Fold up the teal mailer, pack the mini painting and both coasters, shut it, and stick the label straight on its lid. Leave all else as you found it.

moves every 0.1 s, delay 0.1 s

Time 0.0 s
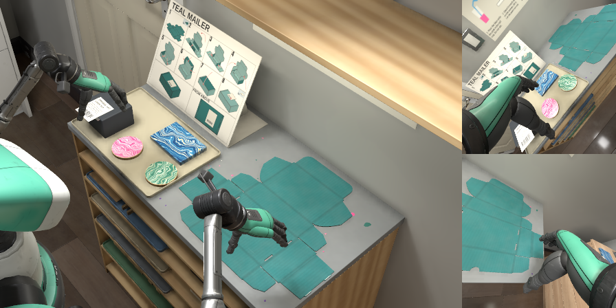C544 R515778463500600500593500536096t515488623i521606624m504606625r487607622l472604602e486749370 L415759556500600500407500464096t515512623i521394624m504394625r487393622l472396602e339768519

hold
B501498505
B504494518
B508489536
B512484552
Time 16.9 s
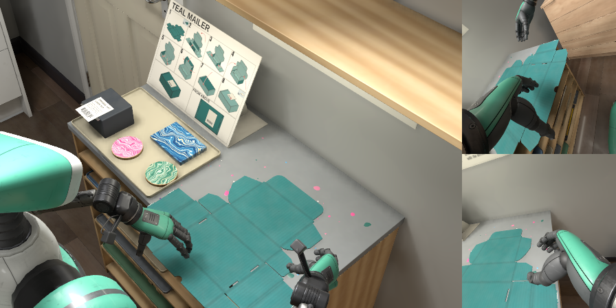C544 R545792459461567564589508545062t515509624i521586625m504586625r488586622l473589609e505750341 L460801472508600500400508506096t515512623i521395624m504393625r487393622l472396602e352779485

R503503503501503519500
R503504503501503520500
R503504503500503520500
R504503503500503519500
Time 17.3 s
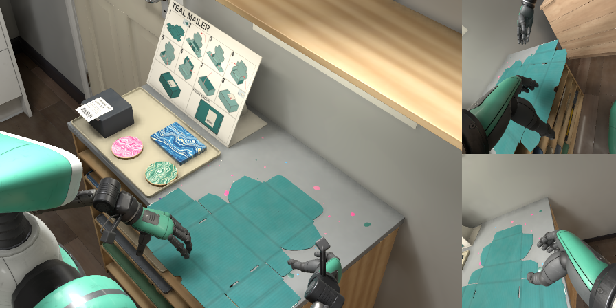C544 R546793461447553566585532541062t515509624i521586625m504586625r488586622l473589609e506752346 L460801472507600500401507507096t515512623i521395624m504393625r487393622l472396602e352779485

R504503503500503519500
R503504503500503519500
R503504503500503519500
R503504503500503519500
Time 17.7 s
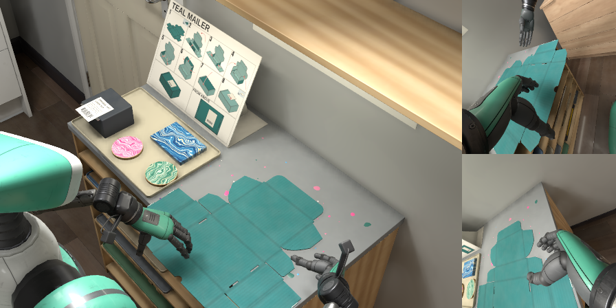C544 R547794462438537569575555538062t515509624i521586625m504586625r488586622l473589609e506754352 L460801472507600500400507507096t515512623i521395624m504393625r487393622l472396602e352779485

R502505503500503520500
R502504504501503520500
R502504504501503519500
R502504503500503519500
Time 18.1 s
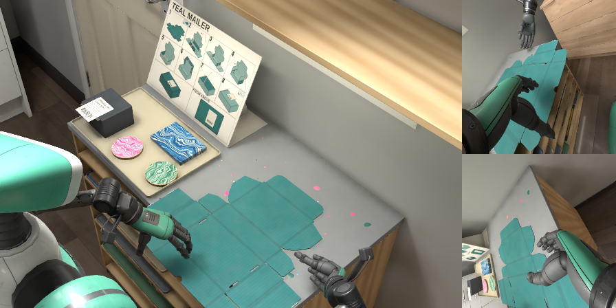C544 R547795463433519571558574535062t515509624i521586625m504586625r488586622l473589609e506756360 L460801472507600500400507507096t515512623i521395624m504393625r487393622l472396602e352779485

R502504503500503520500
R502503502500503515500
R500502501500502508500
hold
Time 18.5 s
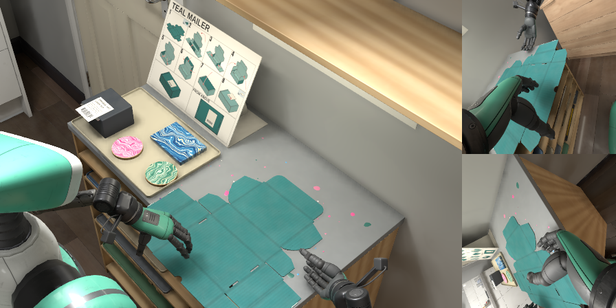C544 R548796465433501574538586533062t515509624i521586625m504586625r488586622l473589609e506757367 L460801472507600500400507507096t515512623i521395624m504393625r487393622l472396602e352779485

hold
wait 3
R500500499
hold
hold
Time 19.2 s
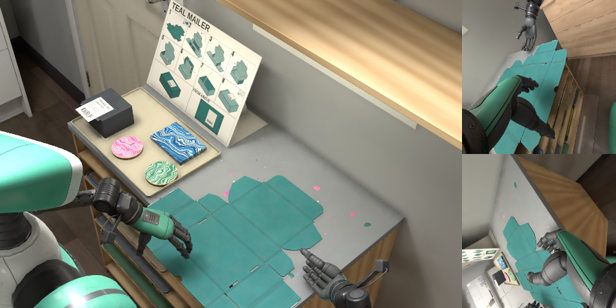C544 R548796465434500575537587533062t515509624i521586625m504586625r488586622l473589609e506757367 L460801472507600500400507507096t515512623i521395624m504393625r487393622l472396602e352779485

hold
Lt505497501i500497499
Lt533476502i502488495m500492499r500497499
Lt557446489i503478488m500479495r499488496l498496497
Lt554420469i505468477m500465486r497475488l494493495
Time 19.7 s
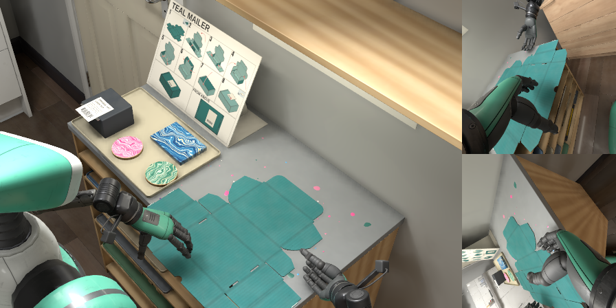C544 R548796465434500575537587533062t515509624i521586625m504586625r488586622l473589609e506757367 L460801472507600500400507507096t534501625i522387621m504389625r487392621l472396602e352779485

Lt518411453i504476481m501467484r496472484l491487489
Lt488433461m501478486r497480486l490484486
Li501495495m500488489r498489491l493489489
Lt487486491i501496496m500493493r499493493l496494493
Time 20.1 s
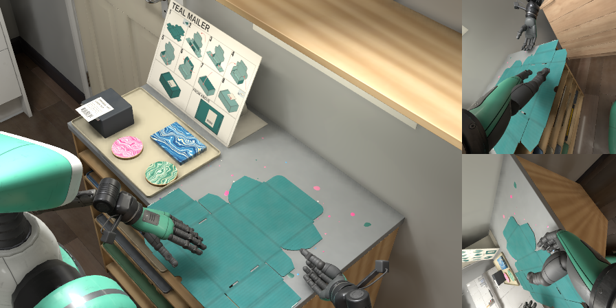C544 R548796465434500575537587533062t515509624i521586625m504586625r488586622l473589609e506757367 L460801472507600500400507507034t568405579i526360601m505352608r484362605l463383592e352779485

Lt491495498r499494493l499497496
L495508494500500501500i500499498l499496494
L488522483500500502500
L484530477500500502500t500499499m500500499
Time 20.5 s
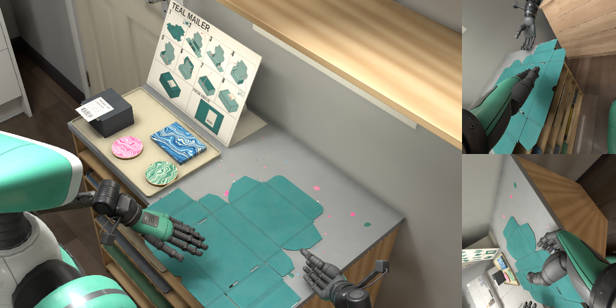C544 R548796465434500575537587533062t515509624i521586625m504586625r488586622l473589609e506757367 L459803471507600499400507506030t555397575i527357598m504346602r483355598l461381590e351779485

L486529480501500502500i500501500m500499499
L491523488i500501500m500500499
L497517496502500498500i500497496m500501500
L500514500504500495500m500501501
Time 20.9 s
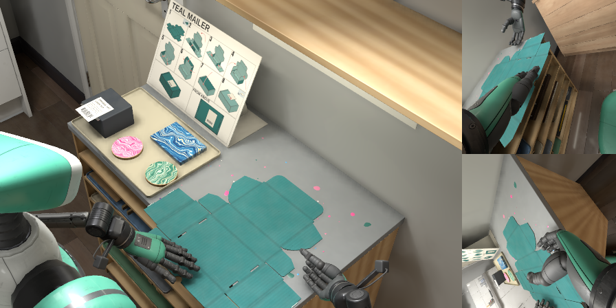C544 R548796465434500575537587533062t515509624i521586625m504586625r488586622l473589609e506757367 L454814464505600500400505506027t556396574i526362603m504346602r483355597l461380588e345780480

L500514501506500493500i501495494
L500514500508500492500
L500514500508500491500i501497496
L501514501508500491500i501497496
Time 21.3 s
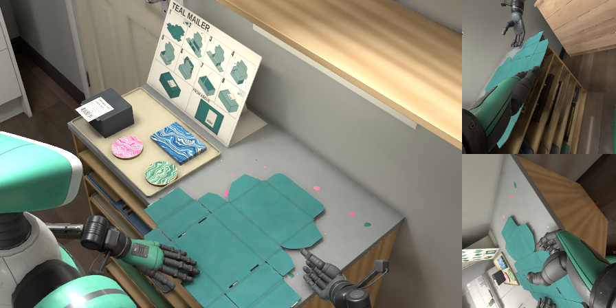C544 R548796465434500575537587533062t515509624i521586625m504586625r488586622l473589609e506757367 L455819464515598509401514507028t556396574i526359600m504346602r483355597l461380588e341779477

L501514502508500491500i501497495
L502514502508500491500i501497495
L503514502508500491500i501497495
L502511502507500493500i500497494
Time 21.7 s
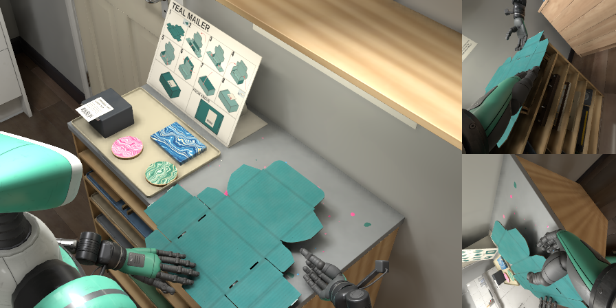C544 R548796465434500575537587533062t515509624i521586625m504586625r488586622l473589609e506757367 L456825466528594520404526509029t556396574i527358599m504346601r483355597l461379588e336779471

Li500497494
hold
Li500500499
Li500500499
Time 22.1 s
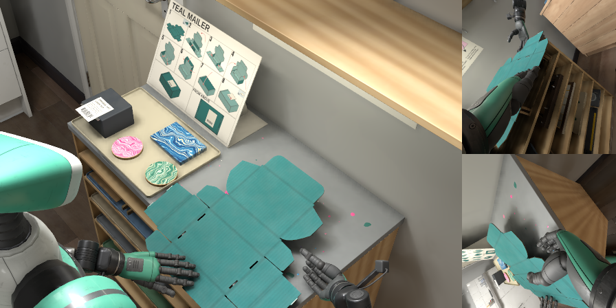C544 R548796465434500575537587533062t515509624i521586625m504586625r488586622l473589609e506757367 L457827466532591524405531511030t556396574i527357598m504345601r483355597l461379588e334779467

L501502501501499499500m500502501
L502506501504499496500i500498497m500502501
L502507501504500496500m500502501
Li500497496m500502502
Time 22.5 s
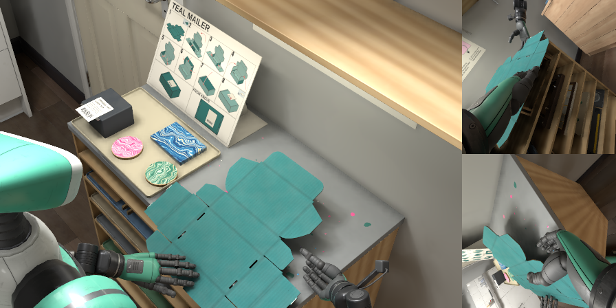C544 R548796465434500575537587533062t515509624i521586625m504586625r488586622l473589609e506757367 L457828467535589527406534511028t556396574i526359600m504347601r483355597l461379588e334779464

L500501501
Li501497495
Li501497496
Li500499499m500502502
R498500502
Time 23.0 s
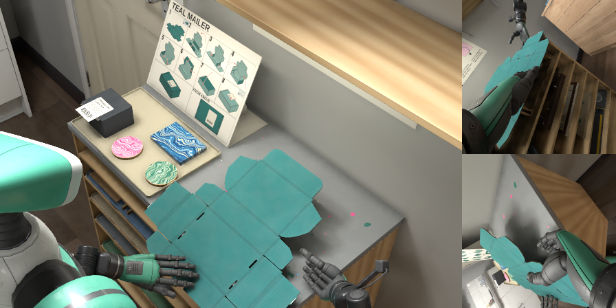C544 R548796465434500575537587533062t515509624i521586625m504586625r488586622l473589609e506757367 L458829467536589528407535512028t556396574i527358599m504347602r483355597l461379588e334780463

R492500510 Li500499499
R485500519 Li500499498m500501502
R480500524e499501504
R479500525e499501505 Lm500501503
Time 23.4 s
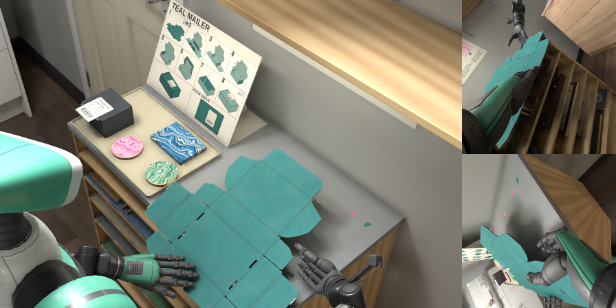C544 R544796470434500575537587533062t515509624i521586625m504586625r488586622l473589609e505758368 L458829467536589528407534512028t556396574i526358599m504347602r483355597l461379588e334780463

R480499525 Li500500499m500501502
R480500525 L500500500
R481500525500500499500 L500494499i500500499m500500501
R482500523 L500488498499499500500i500499499
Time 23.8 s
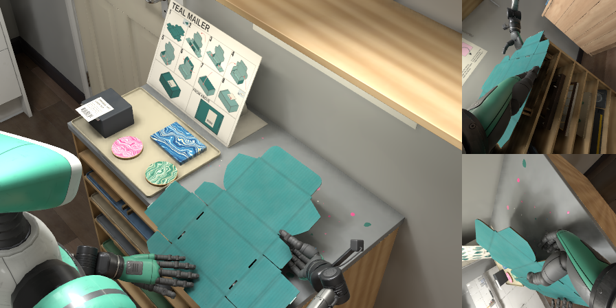C544 R536796480434500575537587533062t515509624i521586625m504586625r488586622l473589609e504759370 L457828467536589528407535512026t556396574i526361602m504348605r483355597l461379588e334779463

R488499515 L503484497495497502500i501496495
L508483496490495504500i501495494m500499498
L512482495486494505500
L512483495485494505500m500499499
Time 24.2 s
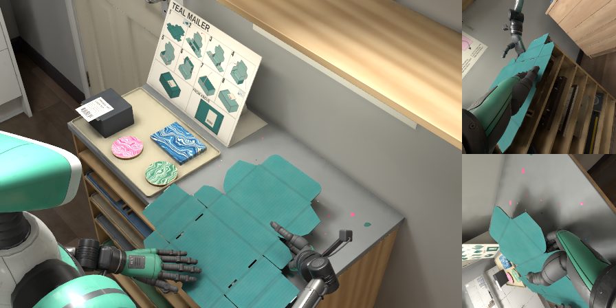C544 R532796485434500575538586533062t515509624i521586625m504586625r488586622l473589609e504760373 L459822465532592521405532504027t556396574i527359601m505347603r483355597l461379588e335780464

L512483495485493505500
L514483497486494504500
L524487506491496503500i500500499
Ri500499500 L532492515
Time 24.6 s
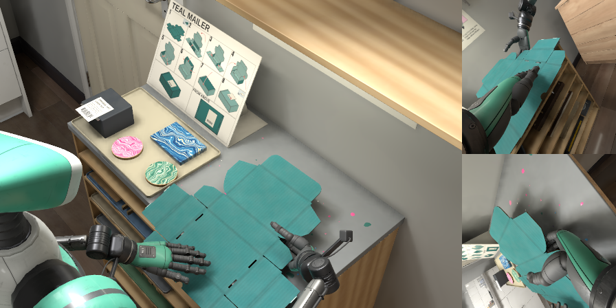C544 R532796485434500575538586533062t515509624i521586625m504586625r488586622l473589609e504760373 L464816463525597504404526490028t556396574i527359600m505346602r483355597l461379588e343784465

L527500514499500500500
L515508508i500499499l500501500
L505513504i500496495
L501515501
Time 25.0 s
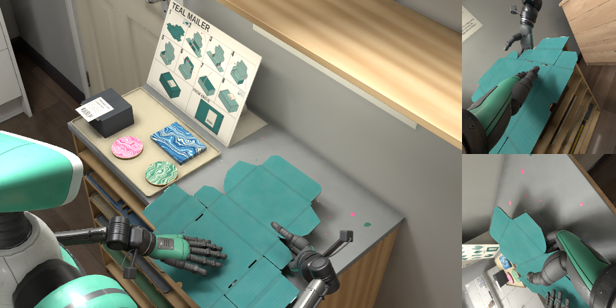C544 R532796485434500575538587533062t515509624i521586625m504586625r488586622l473589609e504760373 L474817468524597503404524489027t556396574i526361602m505346602r483355597l461380589e354786468

L500515500l499496495
R499500500501499499500 L499515500m499500500
R498498499505497495500 L499512500i501497496m500502502r500501502
R496497497510495491500i500498501l500499501 Li501497496m500503504
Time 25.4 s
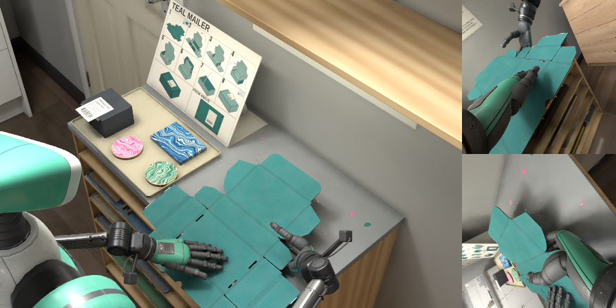C544 R532796485433500574539586534063t515509624i521587625m504586625r488586622l473589609e503760373 L474821468527596503404527490030t556396574i526358599m504343598r482353594l461380588e353786467

R495496496513494489500 Lm500505506r500503504
R495496496514493488500i500496501l500499500 Li501498497m500505506r500504505
R495495496515493487500 Li501498496r500505506l500498496
R495496496514493487500i500494500 Li501498496m500506507
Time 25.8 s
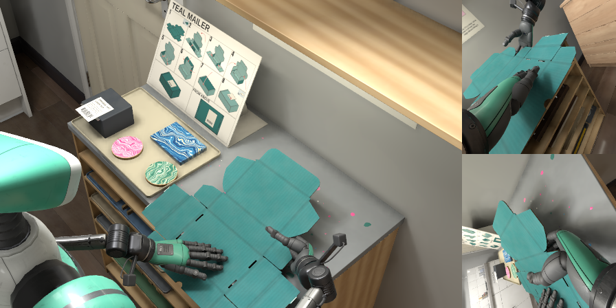C544 R529794483427499568547571552063t515508624i521588626m504586625r488586622l473587610e501763371 L474822468529596504405529490030t556396574i526358599m504343597r482352594l460379588e352786467

R494497496514493488500 Li501498495m500507508r500506506l500498497
R493498495514492488500 Li500500498r500506507
R492499494514492488500i500494499 Li500499498m500508509r500506507l500501500
R493500494513493488500 L499508500i499500500
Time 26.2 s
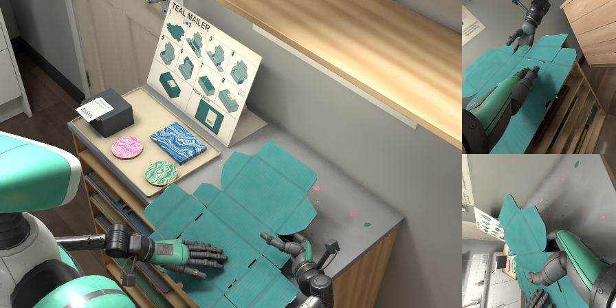C544 R527793480420500560552549570063t515508624i521588626m504586625r488586622l473588609e498767371 L474821468530595504405530490030t556396574i527357596m504344598r483352594l461379588e352786467

R495500497508495492500i500493500 Li500500501m500508509r500507508l499498497
Lm500509510r499508508l499496495
Ri500492500 Lr499508509
R499501500 Lm500509510r499509509
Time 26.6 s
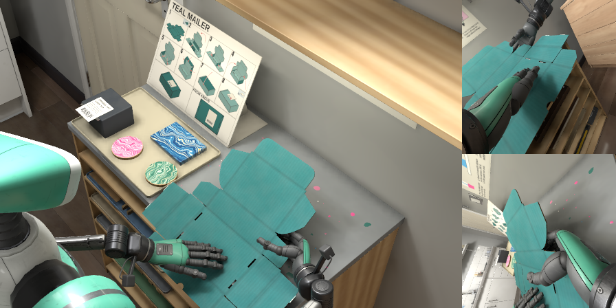C544 R525793479417502556552537577063t515508624i521587625m504586625r488586622l473588609e496769372 L474821468530595505405531490030t556396574i527357597m505344599r483353595l461379588e352786466

R499501500501499500500 Lm500510511r499508509l499498497
R497500497505497496500 Lr499509509l500501500
R494500495510494491500 Lm500511511
R492501494512492487500 Lm500511512r499509510l500498497
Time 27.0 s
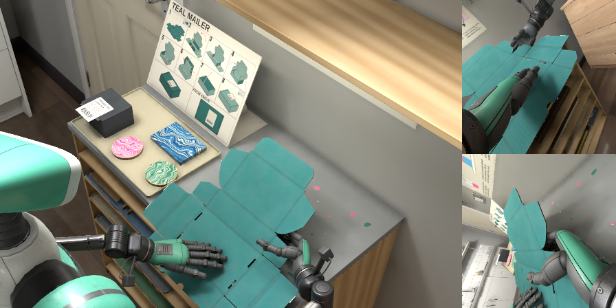C544 R524793478416503554552532579062t515508624i521586625m504586625r488586622l473588609e496769372 L474821468531595505405531490030t556396574i527357597m505345600r483354596l461380589e352786466

R492501494512492486500i500493501e500501503 Lm500511512
R493503494510493485500 Lr499509510l499496495
R494504494509493484500i501492501 Lm500512512
R494504493509493483500i501490500 Lm499511511r499510510
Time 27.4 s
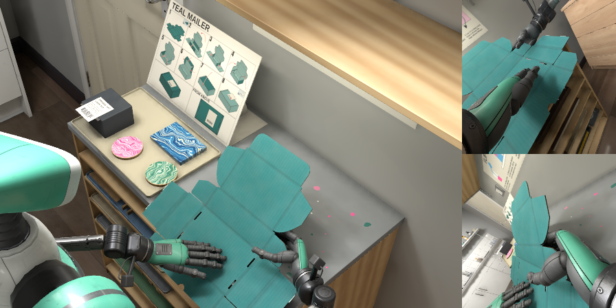C544 R522794475413512547548508587063t515508624i521588626m504586625r488586622l473588609e495770373 L474820468532595505406532490030t556396574i527357597m505346601r483354596l461380589e351786466

R494504493509493483500
R493505493509493484500i501490500 Lm499511511
R493505494509493484500i501490500
R494505494509493483500 Lm498510510
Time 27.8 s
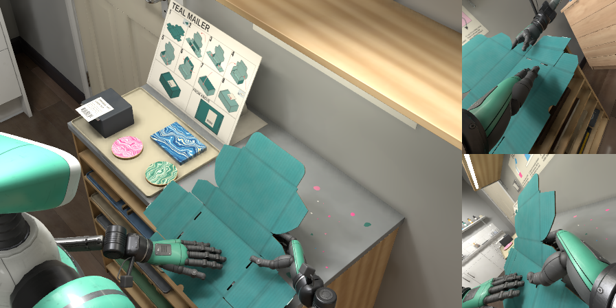C544 R519796472413527542540486591063t515508624i521587626m504586625r488586622l473588609e495770373 L474820468533594505406533491029t556396574i527357597m506347602r484355598l461379588e351786466

R495505495508493483500 Lr497509509
R494506495507493484500i501490500
R494506495507493484500 Lm497509509
R494506494507493483500i501489499 Lr497508508
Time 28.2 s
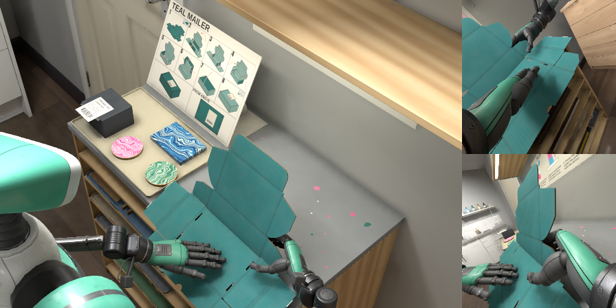C544 R518798470418542540527468591062t515508624i521586626m504586625r488586622l473588609e494771373 L474820467532595505406532491029t556396574i527357597m506348603r483356599l461379588e351786466

R494505494507493483500 Lm497509508r497507507
R494505494506493483500 Lm497508508
R496505494506493484500i501493500 Lm496508507r497506506
R498504495505492484500i501495500
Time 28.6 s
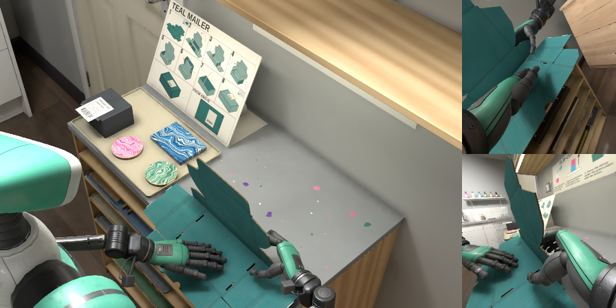C544 R516800468427557538510454588060t515508624i521582625m504586625r488586622l473588609e494771372 L474821468530595504405531491029t556396574i527357597m505348603r483357599l461379588e352786467

R500503497503491484500 Lm497508507r497505505
R500503498501489484500i501497500 Lm497508508
R500503499500489484500e510489505 Lm497509508
R500503499500489484500i501499500 Lr498504504
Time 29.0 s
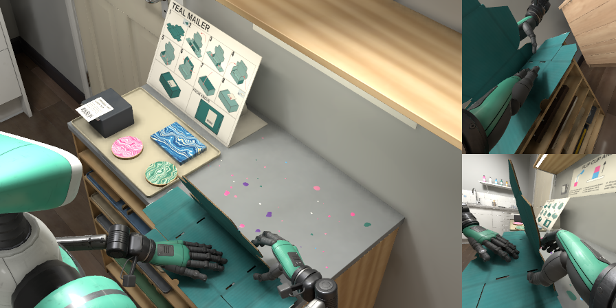C544 R516802467437570532488450586060t515508624i521581625m504586625r488586622l473588609e496770373 L474822468529596504405529491028t556396574i527357597m504348603r481357600l461379588e352787467

R500503499501489484500i501500500 Lm498508508
R500505499501489484500i500500501 Lm498508508
R500505499500490484500i500500501 Lr499502502
R500505499500491486500i499499500 Lm499507508r500502502
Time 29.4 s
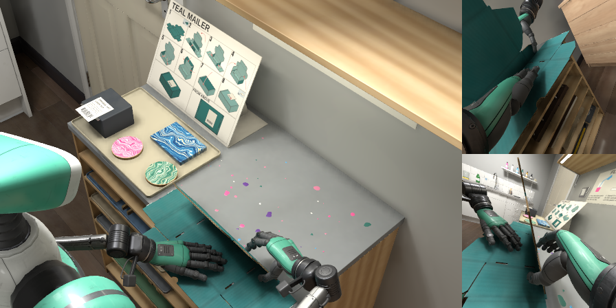C544 R517803466450583525465454581061t515508624i522584626m504586625r488586622l473588609e499766375 L474822468528596504405528491028t556396574i527357597m503348603r481358600l461379588e353787467

R500504499500493489500 Lr500501501
R501503500500496493500 Lm499506507r500501501
R501502500 Lm499506506r500501500
Lm498506506r500501500
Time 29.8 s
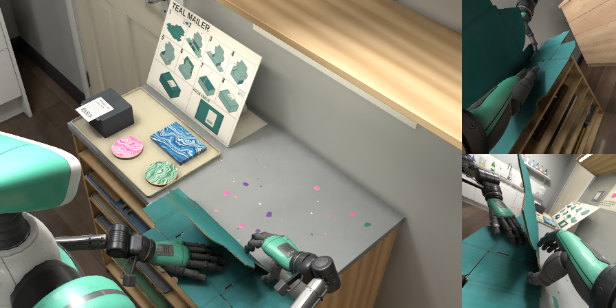C544 R517804466459589522452459578062t516508624i521586625m504586625r488586622l473588609e500765375 L474822468528596504405528490029t556396574i527357597m504347603r482357599l461379588e352787467

Rt499499500 Lm498505506r500501500
Lm498506506r500502502
Rt498499500 Lm498505506
R500502500499500500500 Lm498508508l500501500
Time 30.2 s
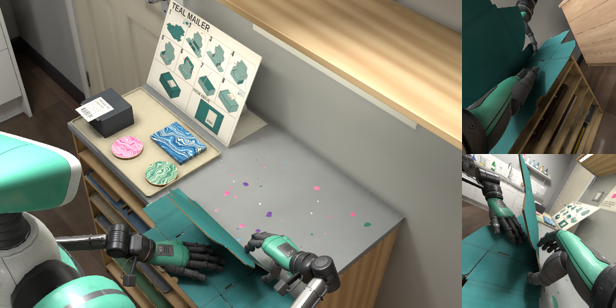C544 R517804466459589522452459578063t516508624i520586625m504586625r488586622l473588609e500765375 L474822468528596503405528490029t556396574i527357597m504346602r482357598l461379588e352787467

R498502498497504501500i501496500 Lm498507507
R496503497495509503500t499500500 Lm498509508l499498497
R494503496495512504500 Lm498506506r501502502l499496495
R494503495495512503500t500501500 Lr501501502
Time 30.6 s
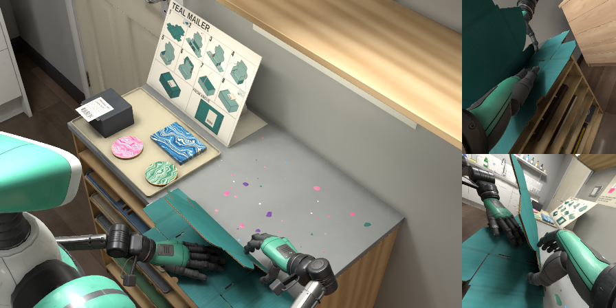C544 R516805465459589522460461583063t514507624i521585625m504586625r488586622l473588609e499766372 L474822468528596503405528490029t556396574i527357597m504347602r482357599l461381590e352787467

R494503495495512503500t501501500i501497500
R495503496495511503500 Lm498506506
R496502498497507503500 Lr500499500
R498502499
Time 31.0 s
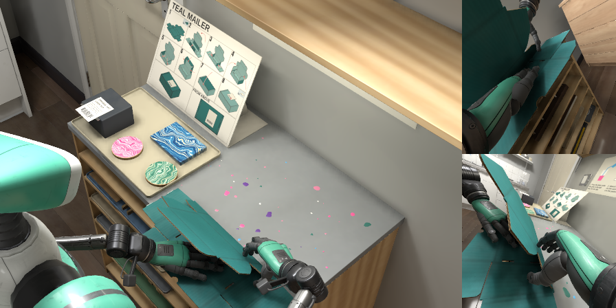C544 R514805463460588523475465590062t515508624i521585625m504586625r488586622l473588609e497768363 L474822468528596503404528490029t556396574i527357597m505347602r482356599l460380588e352787467

Ri500498500
R500501500499500500500 Lr500499500
hold
hold
